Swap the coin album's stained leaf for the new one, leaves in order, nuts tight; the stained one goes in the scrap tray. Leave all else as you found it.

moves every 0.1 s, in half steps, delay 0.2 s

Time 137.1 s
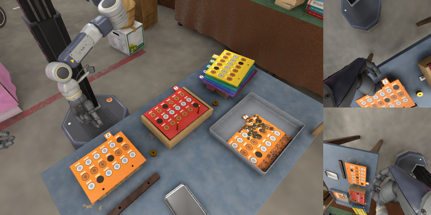C552 R381629323596520520480598496019t515530624i524564625m506564625r490540566l478540559e308632375 L433667359562552441538415464013t516466623i523437625m506439624r490460566l479461559e450595437

L531504471t499511503r500500501l500500501
L525498479t498517505r500500502
L515498487t499507501
L506498496t500501500
hold
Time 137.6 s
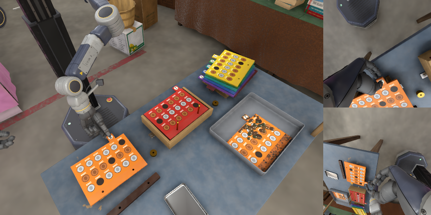C552 R381629323596520520480598496019t515530624i524564625m506564625r490540566l478540559e308632375 L441673351562552441538415464017t515469624i523437626m506437625r490460566l478461559e445601436

hold
hold
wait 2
L494496508498500498500e500492500
L487496517e502490498
L475496529
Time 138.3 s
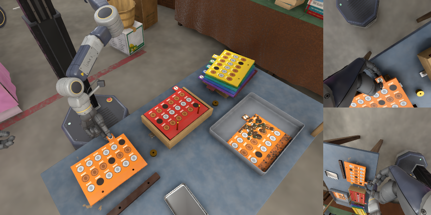C552 R381629323596520520480598496019t515530624i524564625m506564625r490540566l478540559e308632375 L442673350562552441538414464018t515470624i523437626m506437625r490460566l478461559e445601435

L470496535
L479494529500504500500
L495496516500508500500
L518500493500506500500
L533502472500504500500
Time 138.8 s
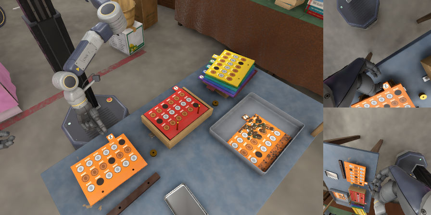C552 R381629323596520520480598496019t515530624i524564625m506564625r490540566l478540559e308632375 L436672356561551439536414464018t515470624i523437626m506437625r490460566l478461559e448599437

L530502467
L525500473500502500500
L519498481
L514498489
L506498498
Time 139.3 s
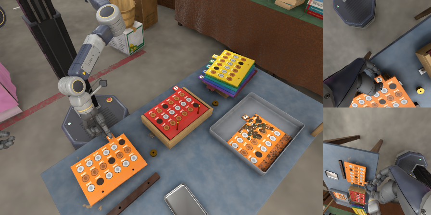C552 R381629323596520520480598496019t515530624i524564625m506564625r490540566l478540559e308632375 L443673349559551438535414463018t515470624i523437626m506437625r490460566l478461559e447601436

hold
L500498502
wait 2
L498496506494500494500t500496500i500505500m500504500
L496492508485500489500i500506500m500505500e508484500
L494488508479500481500t500496500i500506500m500505500e508482502
L494486510477500477500t500496500i500501499m500506499e504488500
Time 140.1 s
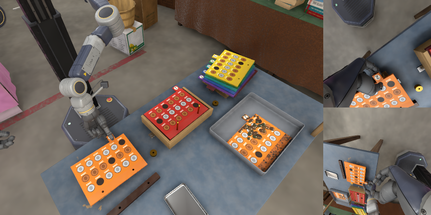C552 R381629323596520520480598496019t515530624i524564625m506564625r490540566l478540559e308632375 L444673348560549437533413464017t515469624i523438626m506437626r490460566l478461559e446601436

L492488510475500477500t500496500m500506499
L496488508473498479500t500496500m500503500
L496494506473498485500t500496500m500499500
L498498504473500489500t500496500i500499500
L498496504472500491500t500496500
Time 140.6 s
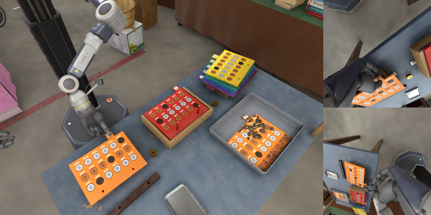C552 R381629323596520520480598496019t515530624i524564625m506564625r490540566l478540559e308632375 L443669349567521429515402485005t515463624i524441625m506444626r490460566l478461559e447597436

L500492504470500493500m500502499
L500488504468500496500t502483493i499508498m499511495r500500499l501500499
L500482502468500498500t505467481i497517493m498520489r500500497l501500497e502504502
L500474502470500499500t507456469i496522489m498526484
L500462502476500499500i496519490r500500497l501500497
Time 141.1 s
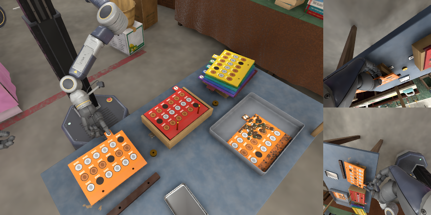C552 R381629323596520520480598496019t515530624i524564625m506564625r490540566l478540559e308632375 L443666349568496427508401513002t515459624i523442625m506441626r490460566l479461559e448600437

L500450504486502499500i497517492m495527484r500500497l501499497
L500440502t509457471r500500497
L502446502r500500497l500500498
L500460502i496518491r500500497l500500498
L500478504e498482498
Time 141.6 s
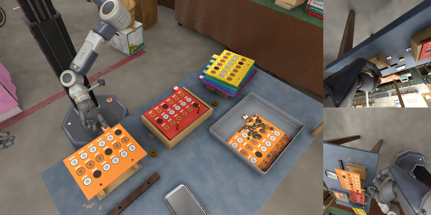C552 R381629323596520520480598496019t515530624i524564625m506564625r490540566l478540559e308632375 L443655349568483428507405529000t514457623i524445624m507441626r490460561l479460554e452595439

Re502500498 Le494492496
Lt510458471i499519491r500499499l500499499
hold
L502494502
Lr499499499l500499499
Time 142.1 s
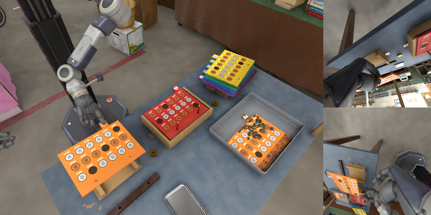C552 R381629323596520520480598496019t515530624i524564625m506564625r490540566l478540559e308632375 L442650349567484428507404529000t513457623i520445624m506442626r491460558l479460552e452591439

R498498504
L502496502
Lr500499499
hold
L500498504
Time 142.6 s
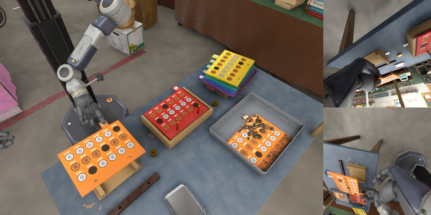C552 R380629323596520520480598496019t515530624i524564625m506564625r490540566l478540559e308632375 L443650349567484428507404529000t514457623i522445624m506442626r490459557l478459551e452591439

hold
B500504500
B500514500
B501529500
L506496508496498500500 B501542500
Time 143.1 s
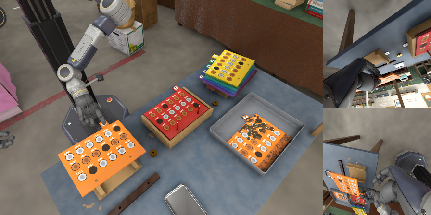C552 R381629323596520520480598496019t515530624i524564625m506564625r490540566l478540559e308632375 L443650349567484428507404529000t514457623i522445624m506442626r490458556l478458551e453591439

B501552501
R506496508 L504498508498500500500 B501557501
Lt511458471m498527483r500499499 B501557501
B501552501
B501543501
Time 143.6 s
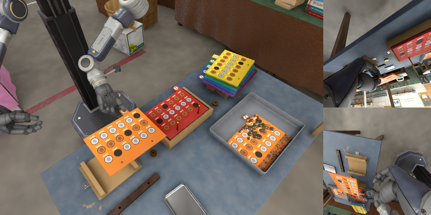C552 R400629339596521520480598496019t515530624i524564625m506564625r490540566l478540559e327632390 L462649365568483429507405529000t514457623i522445624m506442626r490458556l478458551e471591455

B501531500
B500517500
hold
hold
hold
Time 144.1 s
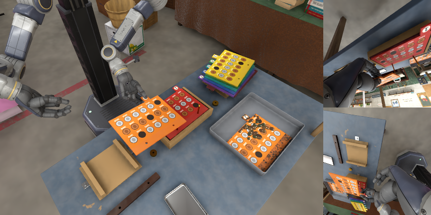C552 R416629353596521520480598496019t515530624i524564625m506564625r490540566l478540559e343632404 L479649379568483429507405529000t514458623i522445624m506442625r490457556l478458551e487591468

hold
hold
hold
hold
hold
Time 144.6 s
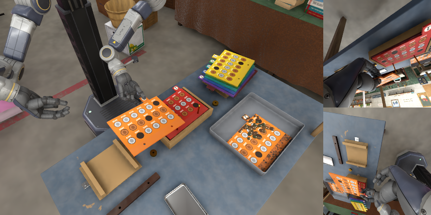C552 R415629352596520520480598496019t515530624i524564625m506564625r490540566l478540559e342632403 L477650378568483429507405529000t514458623i522445624m506442625r490457556l478458551e486591468

hold
hold
L513498515
L525498531500500498500
L542498548502500494500
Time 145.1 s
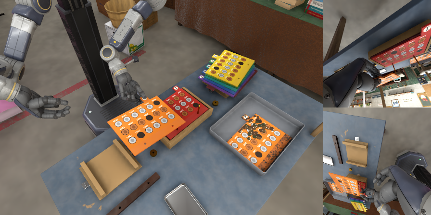C552 R415629352596520520480598496019t515530624i524564625m506564625r490540566l478540559e343632404 L477650378568483429507405529000t514458623i522445624m506442625r490457556l478458551e486591468

L555498559504498492500
L563498567504498492500e546480540
Re502498498 L565498571504498494500e544474544
L563500571504498494500e546482552
L559502567504498492500e549506558
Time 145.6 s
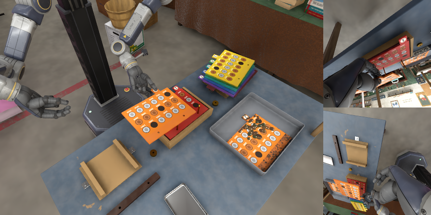C552 R415629352596520520480598496019t515530624i524564625m506564625r490540566l478540559e343631404 L490650391568482429502403526000t515458623i522445624m506443625r490457556l478458551e497587476

L548502552e538510548
L532510537500498496500e521510529
L515512519e509510512
L504506506e504508506
hold
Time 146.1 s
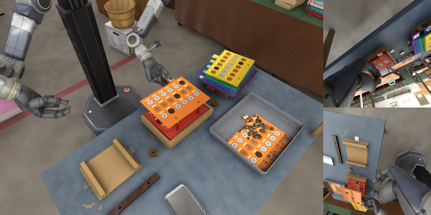C552 R415629352596520520480598496019t515530624i524564625m506564625r490540566l478540559e343632404 L504651407568481429497403522000t515458623i522445624m506443625r490457556l478458551e508587489

L500500502
hold
hold
hold
hold
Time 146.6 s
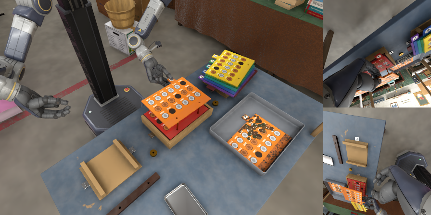C552 R415629352596520520480598496019t515530624i524564625m506564625r490540566l478540559e343632403 L505652407568481429496403522000t515458623i522444624m506443625r490457556l478458551e508588490

L498500502
hold
hold
L500498502
hold
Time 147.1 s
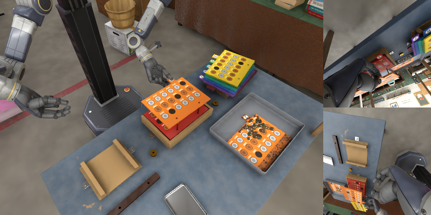C552 R415629352596520520480598496019t515530624i524564625m506564625r490540566l478540559e343632403 L504653407568481429496403522000t515458623i522444624m506443625r490457556l478458551e508588490

hold
L500504502502498496500
L502510502504498492500e498524494
L502510502502498494500e500530500
L500506504e502524504
L500504504e502514504
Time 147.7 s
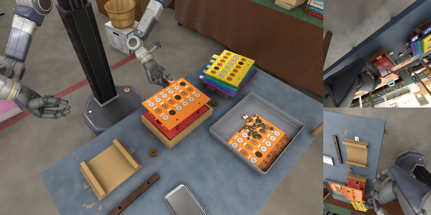C552 R415629352596520520480598496019t515530624i524564625m506564625r490540566l478540559e343632403 L504654407568481429493402520000t515458623i522444624m506443625r490457556l478458551e507590489

L500504502e502510504
hold
L500502500
L500504502500496500500
L498502504
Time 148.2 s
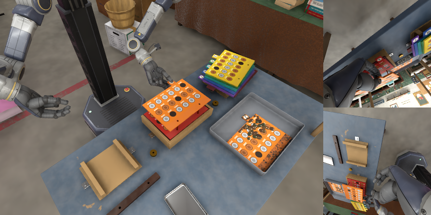C552 R415629352596520520480598496019t515530624i524564625m506564625r490540566l478540559e343632403 L505656407568480430492402520000t515458623i522444624m506443625r490457556l478458551e508593490

L498500506500500500500t509458471
L500500506500504500500
L502500504500506500500
L502502502500504500500
L500502500502500500500
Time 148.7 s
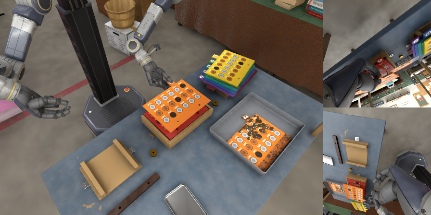C552 R415629352596520520480598496019t515530624i524564625m506564625r490540566l478540559e343632403 L504657407568481430492402518000t515458623i522444624m506443625r490457556l478458551e508594489

L500502498504496500500
L498502500502494498500
L498502504502494498500
L498504506504498500500
L500502508504504500500
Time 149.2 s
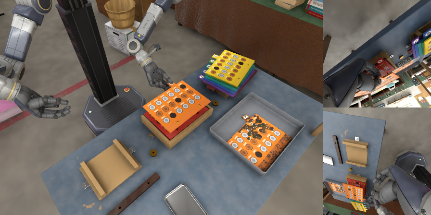C552 R415629352596520520480598496019t515530624i524564625m506564625r490540566l478540559e343632403 L504658407569483430491402516000t515458623i522444624m506443625r490457556l478458551e507594488

L502502506502506500500
L502502502500506500500
L500502500500500500500
L498502500500496500500
L498500502t508458472
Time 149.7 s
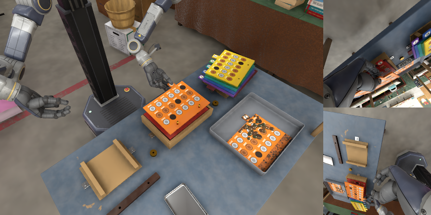C552 R415629352596520520480598496019t515530624i524564625m506564625r490540566l478540559e343632403 L505659407567485428492401512000t515458623i522444624m506443625r490457556l478458551e507594489

hold
hold
hold
L500504502
L500512502
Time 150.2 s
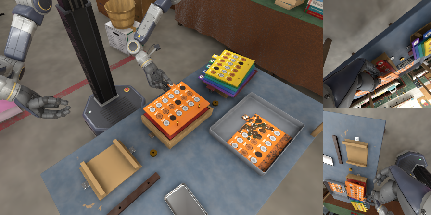C552 R415629352596520520480598496019t515530624i524564625m506564625r490540566l478540559e343632403 L505660407569486429491401511000t515458623i522444624m506443625r490457556l478458551e507594488

L500522502
L500526502500500502500
L500526502502500508500
L500522502505500512500
L502514502505500512500
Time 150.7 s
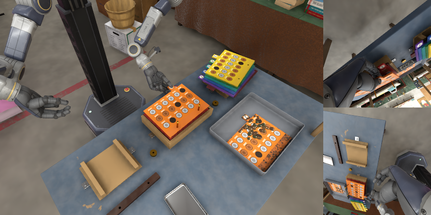C552 R415629352596520520480598496019t515530624i524564625m506564625r490540566l478540559e343632403 L505664407569487429492401511000t515458623i522444624m506443625r490457556l478458551e506597488

L500508502504500510500
L500502502
hold
hold
L500498502504500502500t504477489i499510496m499514493
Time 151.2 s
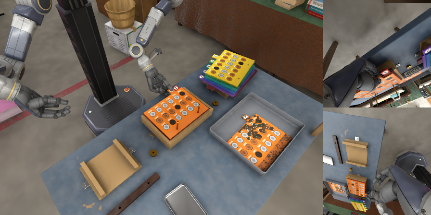C552 R415629352596520520480598496019t515530624i524564625m506564625r490540566l478540559e343632403 L505669407570496428501400507000t515457623i522444624m506443625r490457556l478458551e507598489

L500498502506500504500t499500500i500501500m500501500
L502498502508500506500t500502500i500499500m500499500
L502498502512500505500t500503500i500498500m501498500
L502496502512500505500t500503500i500497500m500497500e498480494
L498496502512500507500t501509500i500493500m500494499r500501502l500501501
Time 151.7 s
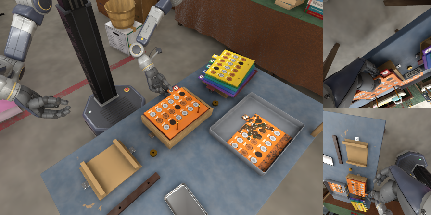C552 R415629352596520520480598496019t515530624i524564625m506564625r490540566l478540559e343632403 L505669407570501428503400502002t514459624i522443625m506442626r490457556l478458551e507596489

L492496510510500508500i501491500m500493499r500502506l501503503
L485496519506500504500t501507501i501494501m501496500r500501505l500502505
L476496533504500502500i501500501m501500501r500501503
L470494545i501503500m500501500r500500502l500500502
L489490559500494500500r500500502l500499503e513490517
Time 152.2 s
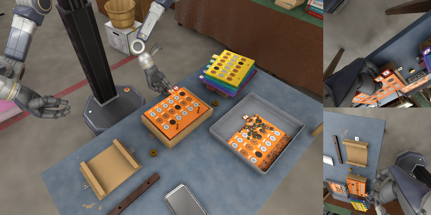C552 R415629352596520520480598496019t515530624i524564625m506564625r490540566l478540559e343632403 L503669408569512429508401492019t515469624i523433625m506435625r490459560l479461554e507592488

L517488569500488500500r500500502e520484533
L544488574500486500500r500500502l501500502e526480547
L560490577500484502500r500500502l501500501
L566488579500482502500r500500502
L568490579500482500500r500500502l500500501
